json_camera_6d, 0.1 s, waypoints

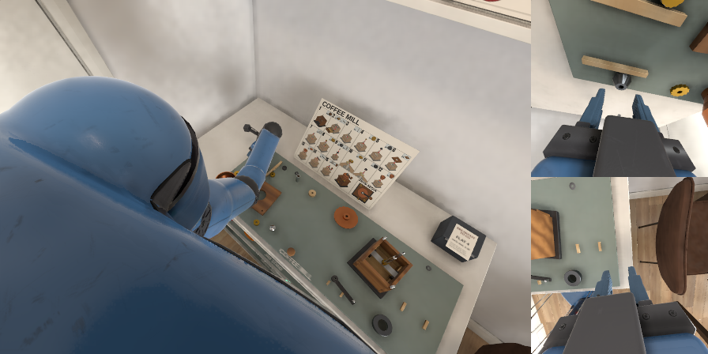R 525 463 543, 16 36 92, 79 51 -33, 32. L -52 -118 1052, -34 24 91, -65 64 -41, 51. Base. Camera 882, 0 -54 -84
{"right": {"position": [0.525, 0.463, 0.543], "rotation": [0.588, -0.783, 0.203, 0.793, 0.510, -0.332], "gripper": 0.032}, "left": {"position": [-0.052, -0.118, 1.052], "rotation": [0.681, 0.729, 0.068, -0.647, 0.643, -0.410], "gripper": 0.051}, "base": [0.000, 0.000, 0.000]}

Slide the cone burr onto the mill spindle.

{"right": {"position": [0.525, 0.463, 0.543], "rotation": [0.588, -0.783, 0.203, 0.793, 0.510, -0.332], "gripper": 0.032}, "left": {"position": [-0.051, -0.102, 1.074], "rotation": [0.681, 0.729, 0.068, -0.647, 0.643, -0.410], "gripper": 0.051}, "base": [0.000, 0.000, 0.001]}
